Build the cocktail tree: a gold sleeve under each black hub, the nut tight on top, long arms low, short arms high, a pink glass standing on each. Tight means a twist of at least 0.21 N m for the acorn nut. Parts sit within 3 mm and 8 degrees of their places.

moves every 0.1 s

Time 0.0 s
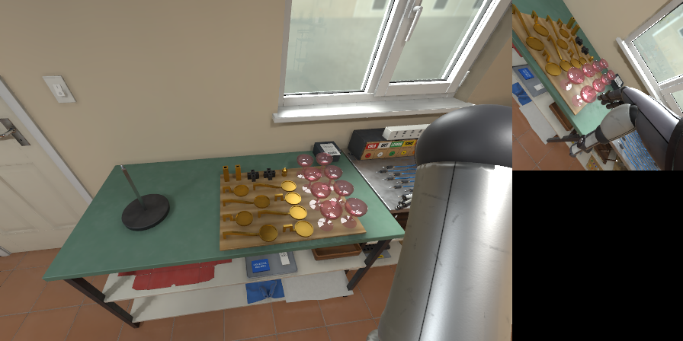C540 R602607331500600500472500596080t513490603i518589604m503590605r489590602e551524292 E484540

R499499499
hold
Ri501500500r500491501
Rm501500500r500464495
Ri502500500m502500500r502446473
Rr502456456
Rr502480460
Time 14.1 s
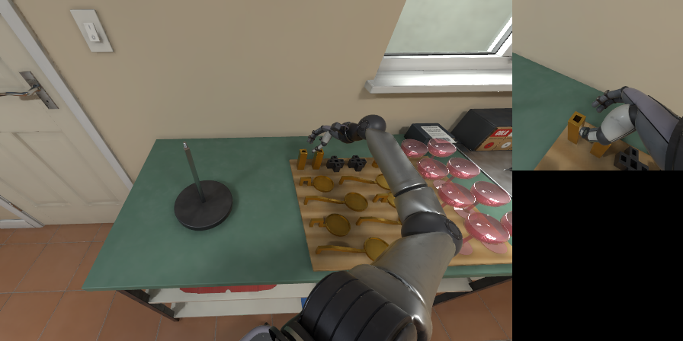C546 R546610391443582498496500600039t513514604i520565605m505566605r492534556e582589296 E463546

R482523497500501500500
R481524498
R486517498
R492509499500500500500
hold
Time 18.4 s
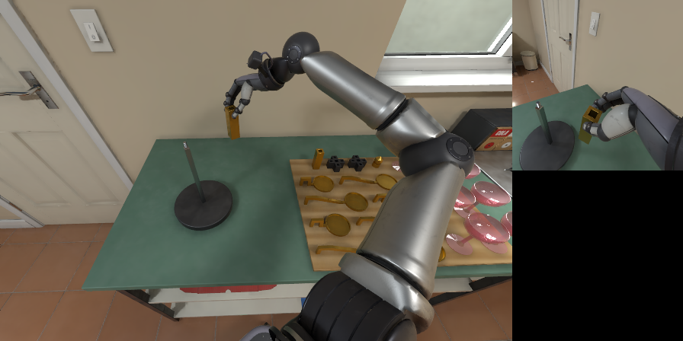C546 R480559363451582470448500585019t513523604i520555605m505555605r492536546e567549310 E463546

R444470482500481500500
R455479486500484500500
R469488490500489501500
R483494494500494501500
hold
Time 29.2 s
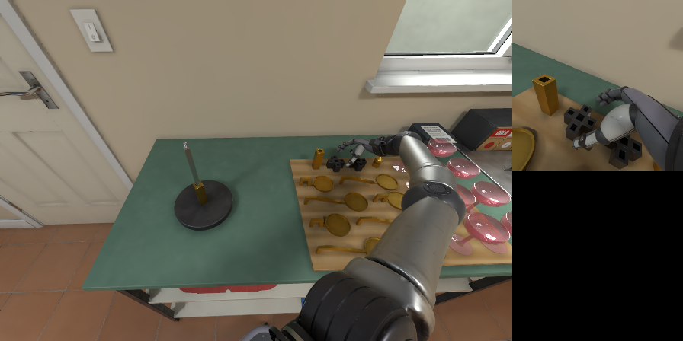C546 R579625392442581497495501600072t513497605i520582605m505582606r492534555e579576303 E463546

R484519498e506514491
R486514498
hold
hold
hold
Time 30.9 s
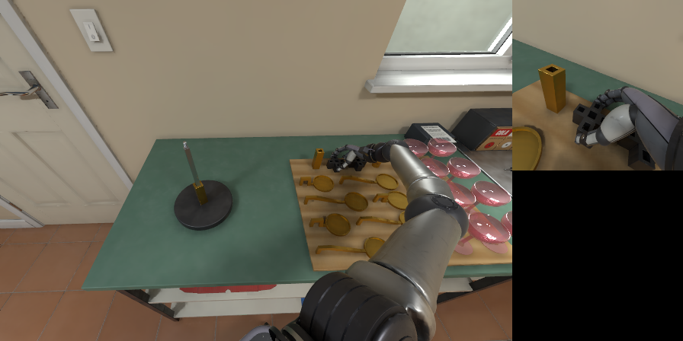C546 R574630392442582498496500600055t513504605i520571605m505571605r492534554e581580300 E463546

hold
Rt502531495i499484498m500485497r500500498
Rr500500498
Rr500500498
Rr500500498
hold
Rr500500498
hold
hold
Rr500501499
R499498499
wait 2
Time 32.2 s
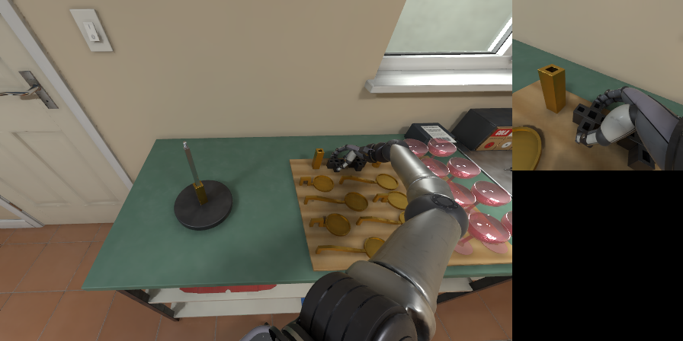C546 R574630392442582498496500600054t513504605i520571605m505571605r492535548e581580300 E463546

R498485498r500501499
R496471496500499500500
R491454488500495500500
R485443480500490500500
R475441474500485499500
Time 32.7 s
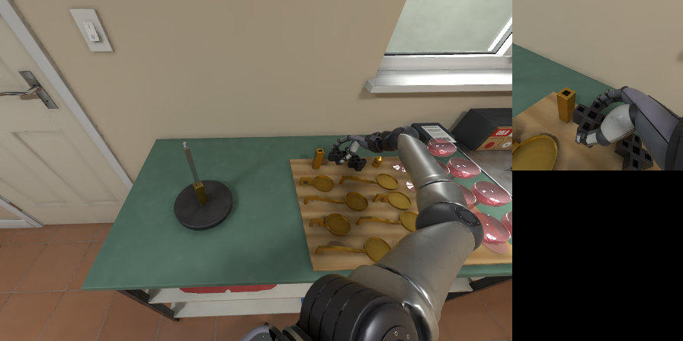C546 R571615387443582494489500599054t513504605i520571605m505571605r492536547e584580295 E463546

R463445471500481499500
R450452473500480500500
R442458476500481500500
R436463479500484500500
R433466481499486501500
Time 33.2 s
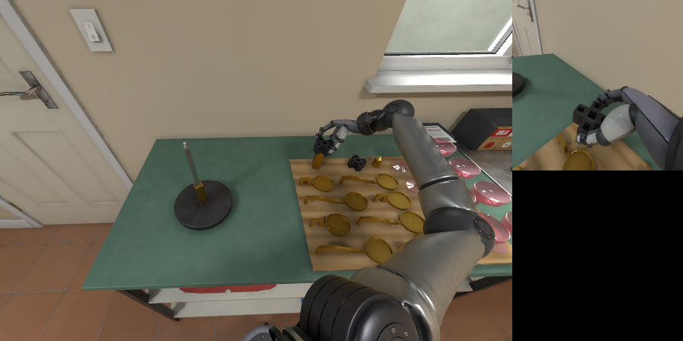C546 R548595376447582479463500593054t513504605i520571605m505571605r492536547e586580292 E463546

R431468482499488501500
R430469484499489501500
R430470484500491500500
R430471484500492500500
R431472484500494500500
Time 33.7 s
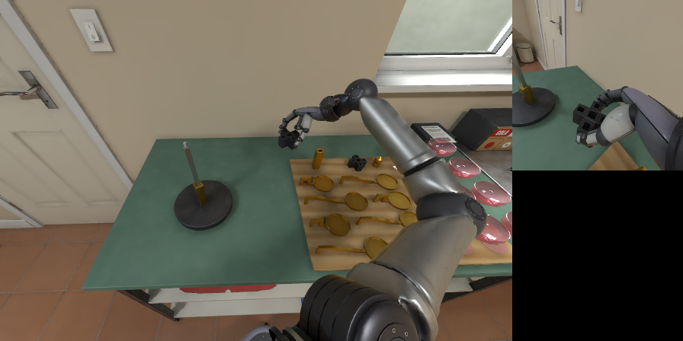C546 R518582369451582471450500586054t513504605i520571605m505571605r492536547e583574298 E463546

R431472484500495501500
R431473484500495501500
R430473484500496501500
R430473484500497500500
R431473483500498500500
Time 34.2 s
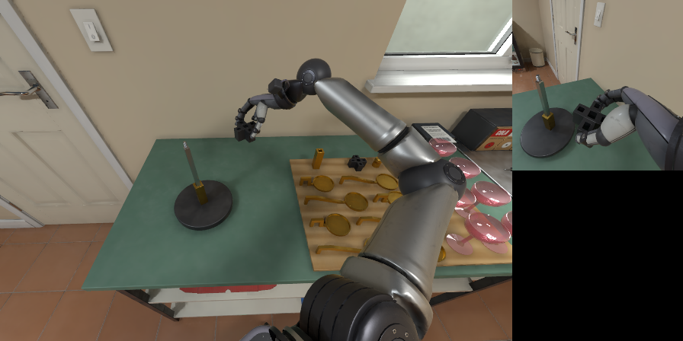C546 R487571362453582468444501583054t513504605i520571605m505571605r492536547e574564308 E463546

R433475482500498500500
R437478483
R449485485501499501500
R464490489t503530496
R480495492
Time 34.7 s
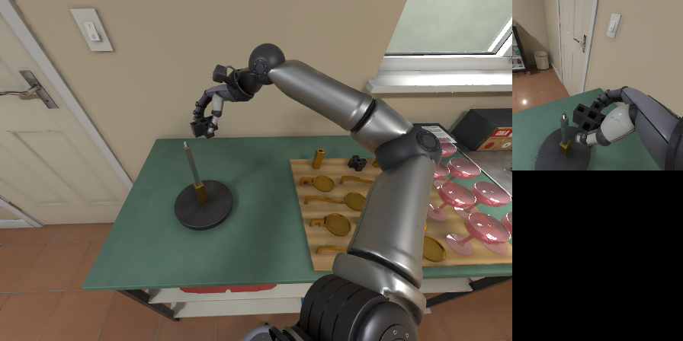C546 R465563356453582467443500582054t513504605i520571605m505571605r492536547e561552315 E463546

hold
R497498498500500500500
hold
R499499499
hold
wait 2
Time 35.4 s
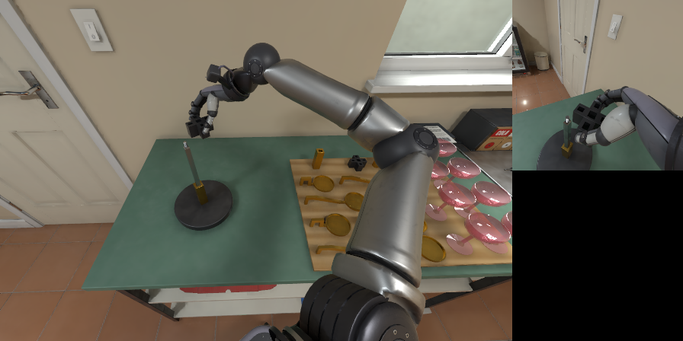C546 R463563355453582467443500582054t513504605i520571605m505571605r492536547e560551316 E463546

R500499499
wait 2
R490499491499500500500
R480499483
R474501479499499501500
R476502481
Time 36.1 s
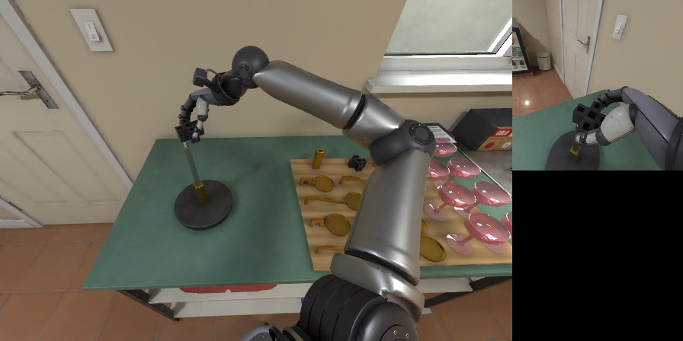C546 R457564350453581466442501582054t513504605i520571605m505571605r492536547e558550316 E463546

R485502488
hold
hold
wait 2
R499499498
R498500498499500499500
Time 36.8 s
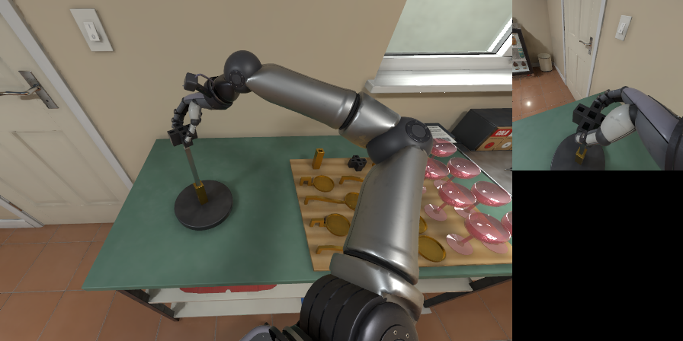C546 R454564348452581466442501582054t513504605i520571605m505571605r492536547e556549317 E463546

R498502498
R499504499
R500505499
R500505499
R500505499
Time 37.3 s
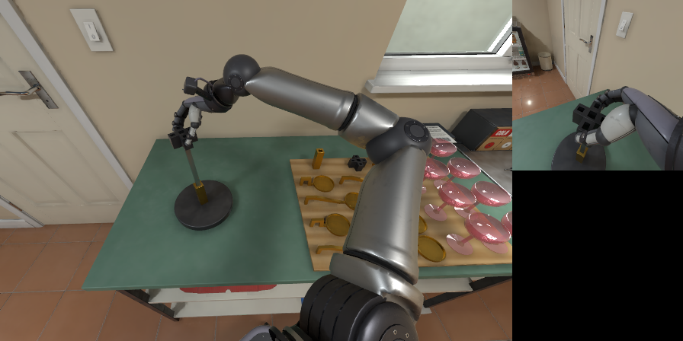C546 R454566348453581465442502582054t513504605i520571605m505571605r492536547e556549317 E463546

R499505499
R499505499
R500505498
R500505498
R500505499
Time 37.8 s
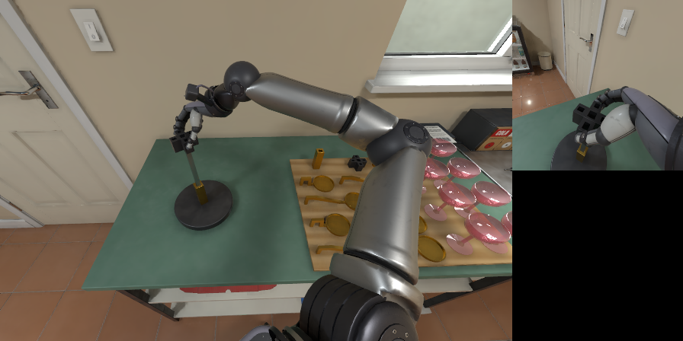C546 R454569348453581465442502582054t513504605i520571605m505571605r492536547e557550317 E463546

R500505499
R500505499
R500505498
R500505498
hold
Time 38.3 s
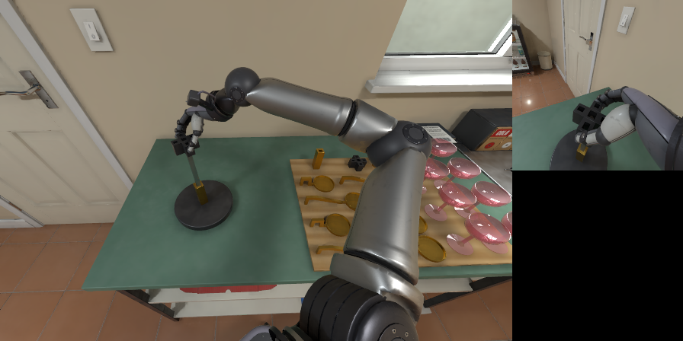C546 R454572348453581465442502582054t514504605i520571605m505571605r492536547e557551317 E463546

hold
hold
R500509498
R500520498
R500533498
R500542498
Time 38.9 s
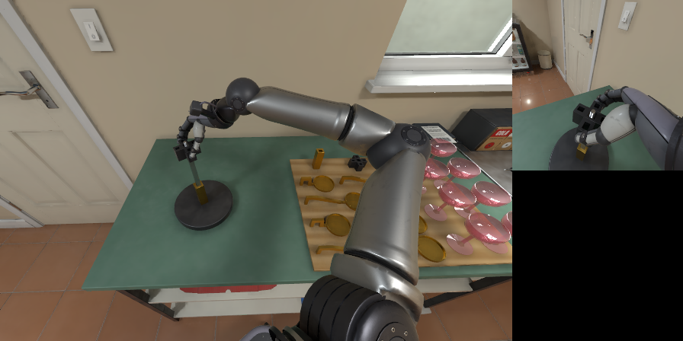C546 R454578348453581465442502582054t514504605i520571605m505571605r492536547e558552317 E463546

R500547498t501530495
R500550498
R500548498
R500545498e501515503
R500536498e499512503
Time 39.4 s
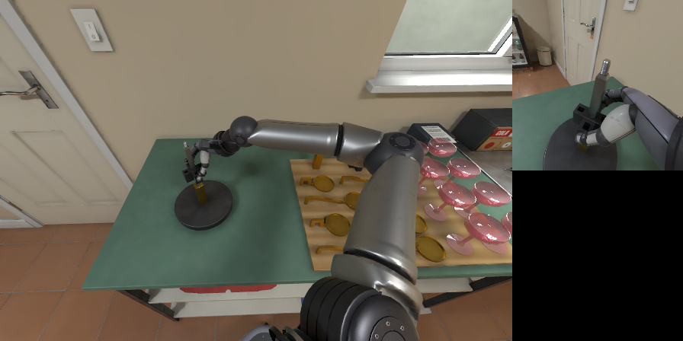C546 R454599348453581465442502582054t513504605i520571605m505571605r492536547e559558318 E463546

R500527499
R500514499
R500506499
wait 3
R500500498t501515499i499492499m500493499
Rt499500500i499500500m500499500
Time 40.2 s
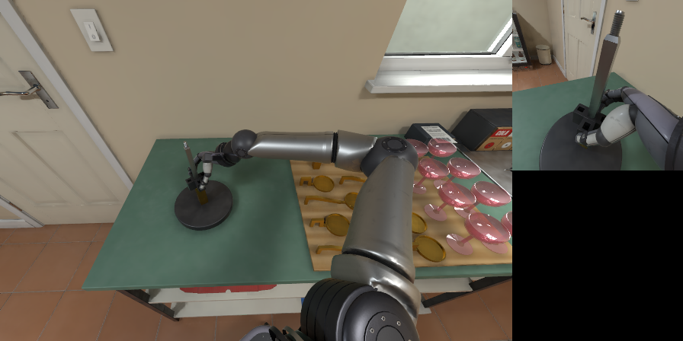C546 R454606348453581465442502582054t513504605i520571605m505571605r492536547e558560319 E463546

Rt500499500i500501500m500501500
Rt500497500i500502500m500502500
Rt500497500i500503500m500503500
Rt500493500i500509500m500509500r500499502
Rt500490499i500514499m500516499r500499504
Rt500491499i500511500m500513500r500498506
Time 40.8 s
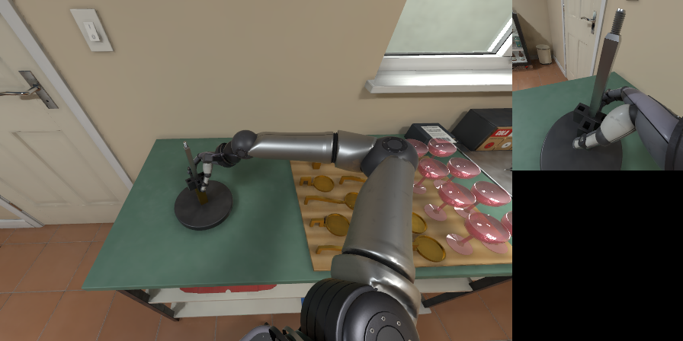C546 R454606348453581465442502582074t512496605i520582605m506582605r492535549e558560319 E463546

Rt500494499r500499505
Ri500502499r500499504
Rr500500503
R500498500t500503501i500497500m500496500
R504491503t500511501i500490500m500488500
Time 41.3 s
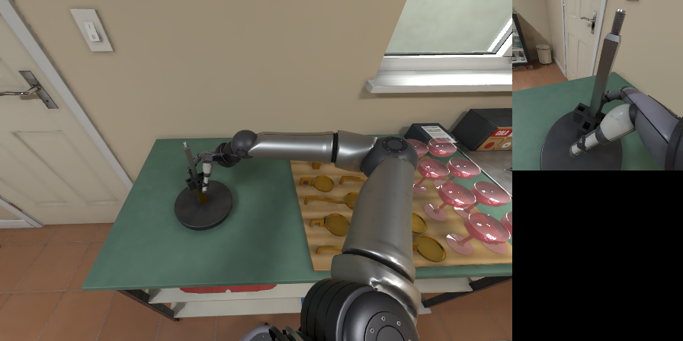C546 R454606348453581465442502582080t512490603i520585606m506589605r492534555e558560319 E463546

R510483507t500511501
R520481512500501501500t500512500m500489500
R529484516500502501500t500510500i500493499m500488500
R543489522500504501500t500511500i500490500m500488500
R555492528500506501500t500505500i500497500m500498500
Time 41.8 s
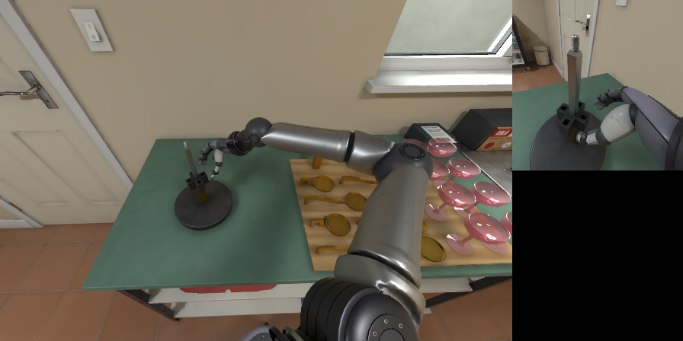C546 R464600354451581466444501583050t513508605i520570605m506570606r492534555e565562315 E463546

R563495531499508502500t501514499i499494500m500495499r500500498
R567496532499509502500t500503500i500497500m500497500r500500501
R568498531499510502500t500509499i500493499m500493499r500500499
R569499530499511502500t500497500i500499500m500499500r500500501
R569500528499511503500t500497500
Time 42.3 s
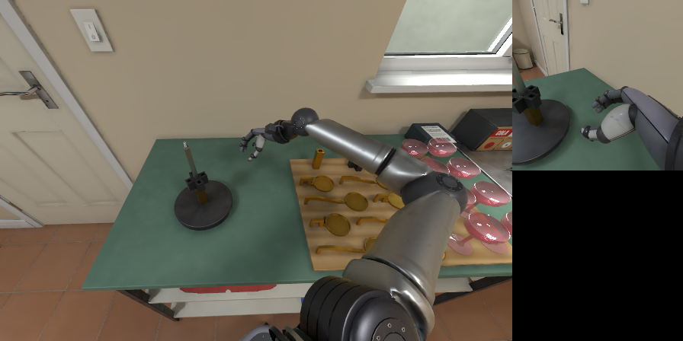C546 R493598369444578472456501590034t513517604i520564605m506564605r492534555e578570305 E463546

R570501527499512503500
R570502526499512503500
R571504524499513503500
R571505522499513503500e509508486
R571508520500513503500
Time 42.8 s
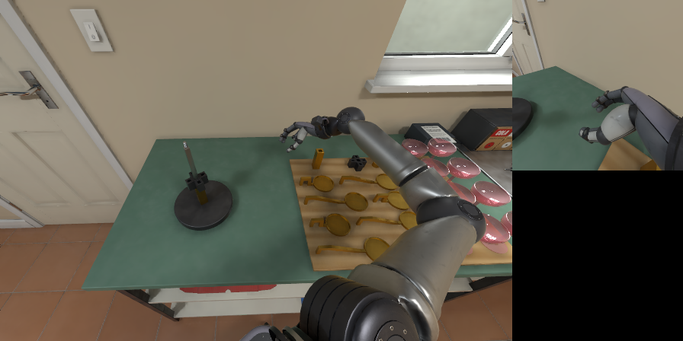C546 R524599381436575482474500597039t513513604i520565606m506565605r492534555e584577296 E463546

R571511518500513503500
R571514517500512503500
R568517516500512502500
R562518514500511502500
R548517510500508502500
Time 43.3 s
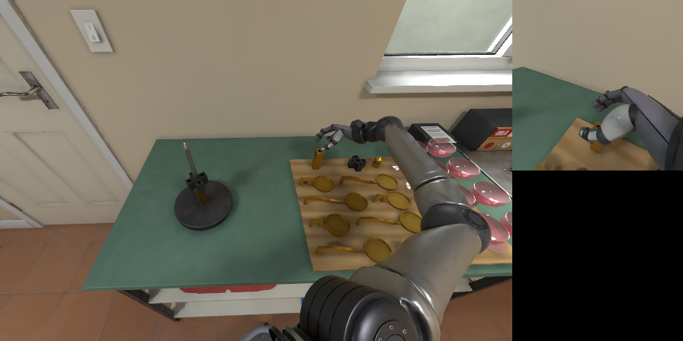C546 R555606389430571495492500600039t513513604i520565606m506565605r492534555e585579294 E463546

R533514507500506501500
R517508504
R506503502
hold
hold
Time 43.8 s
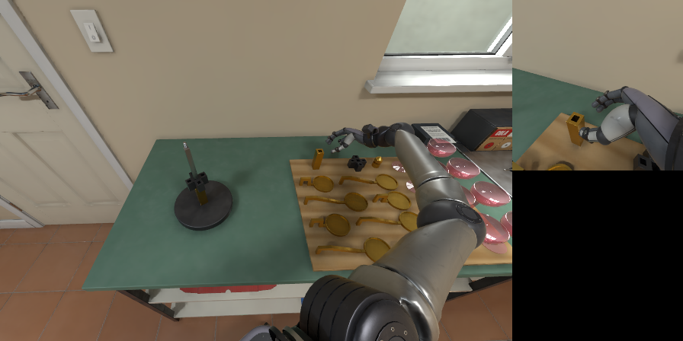C546 R564610392429571498497500600039t513513604i520565606m506565605r492534555e584579296 E463546

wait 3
R498499499
hold
R498499499
hold
hold
R490508498
R482517498500499500500
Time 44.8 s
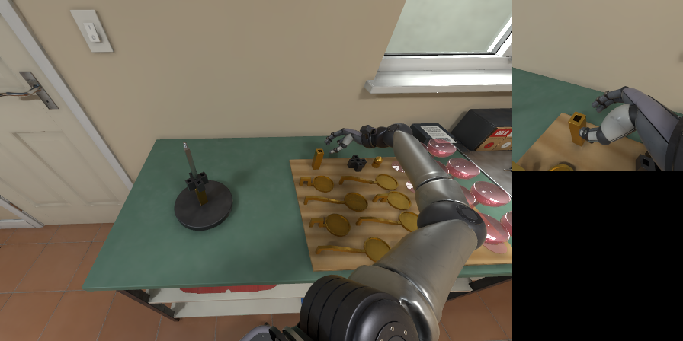C546 R562611391429571498497500600039t513513604i520565606m506565605r492534555e584579295 E463546

R477522497
R478519498
R485513498
hold
hold
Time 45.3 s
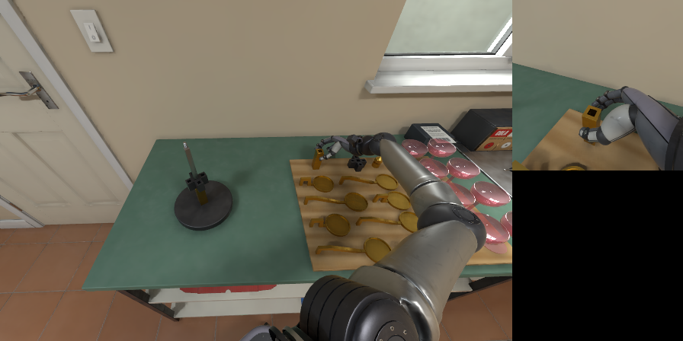C546 R556618391429571498497500600039t513513604i520565606m506565605r492534555e584580295 E463546

hold
Rt500504500i500495500m500496500
Rt500505500m500495500
Rt500505500i500495500
Rt500504500i500494500m500495500
Rt500504500i500494500m500495500
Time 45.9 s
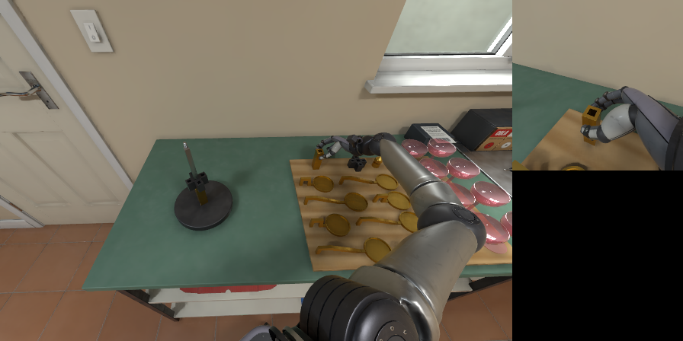C546 R556618391429571498497500600029t513518604i520559606m506560605r492534555e584580295 E463546

Rt500504500i500494500
Rt500504500i500494500m500495500
Rt500499500i500499499m500495500
Rm500498500
Rt501512497i499493498m499497498r500500499
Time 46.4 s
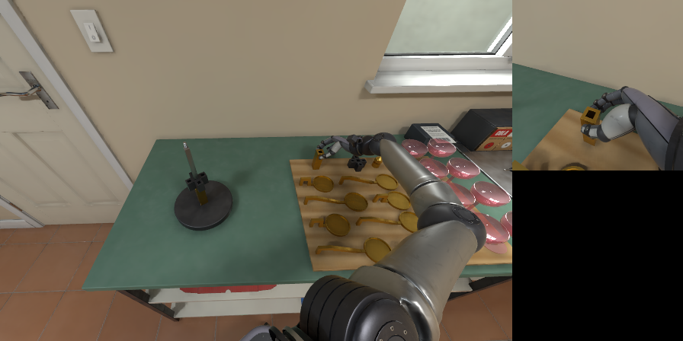C546 R556618391429571498497500600023t513518605i520554605m506554605r492534555e584580295 E463546

Rt502525492i499488496m499493496r500500497
Rt503532488i498484495m499488495
Rt503529489m500488495
Ri497484494r500500498
Rr500500498
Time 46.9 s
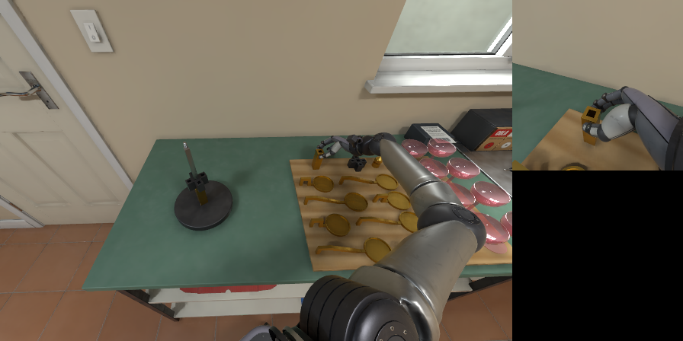C546 R556618391429571498497500600019t513522604i519554605m506555605r492534552e584580295 E463546

Ri498483494r500500498
hold
Rr500500498
R499497500
R498490500
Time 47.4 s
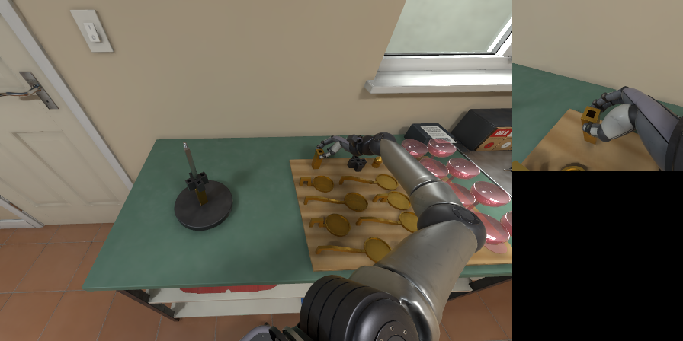C546 R556618391429571498497500600019t512522604i521553605m506555605r492534549e584580295 E463546

R495481499t504528489r500501498
R484472496500497500500
R471465493500494500500
R457460490500490500500
R448458487500487500500t506529489r500501499
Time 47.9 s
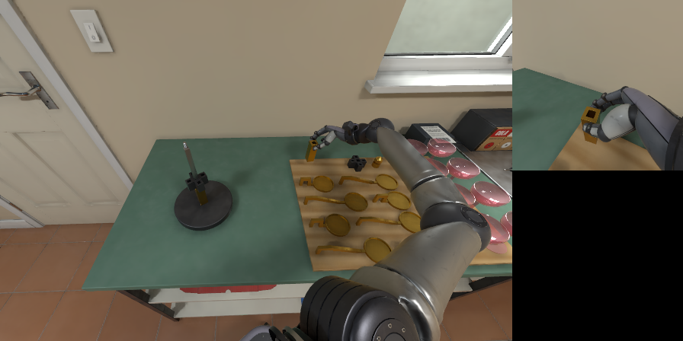C546 R545605388430571492489500599019t512522604i521553605m506555605r492535547e585579294 E463546

R442458485500485500500
R440459483500484500500
R440460481500484500500
R440460480500484500500
R440461479500485500500
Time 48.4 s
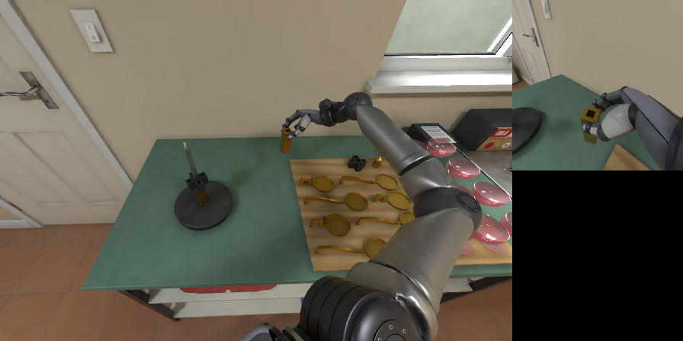C546 R519587380434571475465500594019t513522604i521553606m506555605r492536547e582574300 E463546

R440461477500486500500
R440461476500487500500
R441460475500488501500
R441460474500490501500
R442461474500492500500
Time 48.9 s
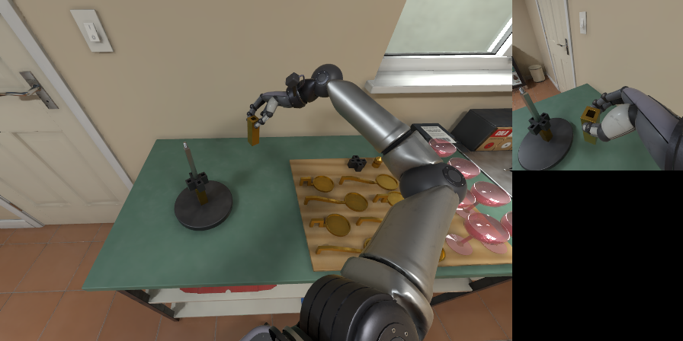C546 R493570369439571464449500586019t513522604i521553606m506555605r492536547e575565307 E463546

R442461473500494500500
R443461473500495500500
R444463473500496500500t506529488i496483493m498488495
R447466474500497500500
R457474479500498501500
